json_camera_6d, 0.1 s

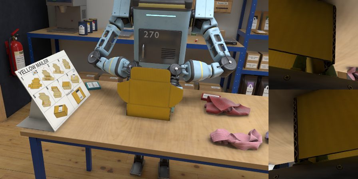R -25 90 1222, -14 96 -24, 98 10 -16, 9. L 178 103 1187, -15 96 -25, 98 11 -16, 23. Base. Camera 571, 3 -93 -38
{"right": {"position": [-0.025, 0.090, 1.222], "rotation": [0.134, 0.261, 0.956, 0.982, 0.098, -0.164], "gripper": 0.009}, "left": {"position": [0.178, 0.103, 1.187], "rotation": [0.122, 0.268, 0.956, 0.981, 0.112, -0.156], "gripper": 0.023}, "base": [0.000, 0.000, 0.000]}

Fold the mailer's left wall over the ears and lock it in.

{"right": {"position": [-0.026, 0.096, 1.224], "rotation": [0.128, 0.276, 0.952, 0.983, 0.093, -0.160], "gripper": 0.002}, "left": {"position": [0.182, 0.105, 1.184], "rotation": [0.115, 0.276, 0.954, 0.983, 0.106, -0.149], "gripper": 0.015}, "base": [0.000, 0.000, 0.000]}
